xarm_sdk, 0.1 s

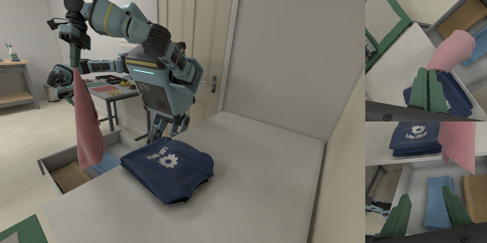R 487 -164 1019, -10 87 -49, 99 11 1, 46. L 574 81 1254, 34 17 -92, -80 -47 -38, 2. Base. Camera 894 807 1353, -75 -51 -43, -58 81 4
right.set_servo_cartesian([487.2, -163.7, 1019.5, 179.3, -60.8, 97.2])
right.set_gripper_position(354)
left.set_servo_cartesian([573.8, 80.9, 1253.6, -157.5, -1.2, -60.0])
left.set_gripper_position(12)
base.move(0.0, 0.0, 0.0)

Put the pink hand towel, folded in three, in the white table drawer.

right.set_servo_cartesian([491.1, -159.4, 1021.2, 179.1, -61.2, 96.1])
left.set_servo_cartesian([573.0, 81.1, 1253.2, -158.5, -4.4, -52.5])
left.set_gripper_position(0)
